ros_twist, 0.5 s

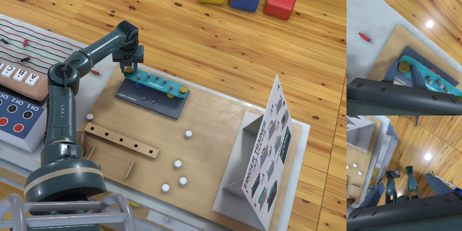R 335 -109 328, 0 0 -100, 0 -100 0, 110. L 328 721 83, 0 1 -100, 95 -30 -1, 35. Base. Camera 150 -115 1217, 21 45 -87, 95 -31 7

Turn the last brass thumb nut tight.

right_twist: {linear: {x: 0.000, y: 0.000, z: 0.000}, angular: {x: 0.00, y: 0.00, z: 0.00}}
right_gripper: {position: 0.110}
left_twist: {linear: {x: -0.001, y: 0.000, z: -0.002}, angular: {x: 0.02, y: -0.03, z: 2.10}}
left_gripper: {position: 0.035}
cmd_vel: {linear: {x: 0.000, y: 0.000}, angular: {z: 0.000}}
